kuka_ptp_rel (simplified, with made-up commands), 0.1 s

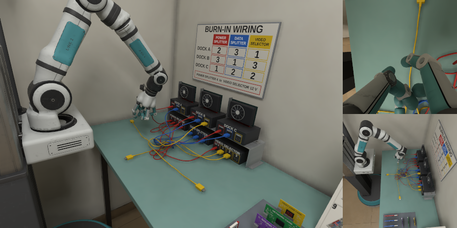R joints -2 20 120 28 57 43, 450 115 912, -23 39 -89, 44 -78 -45, 39, tips 0 28 99, 16 -5 146, 16 22 108, -16 22 108, -16 -5 146. Torso joints 633. Base. Camera 16 -758 1305, 56 75 -36, 81 -58 6

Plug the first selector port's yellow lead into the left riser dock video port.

PTP_REL {A1 -1.84, A2 -0.27, A3 1.74, A4 3.54, A5 -4.18, A6 4.38}
GRIP(38.4)
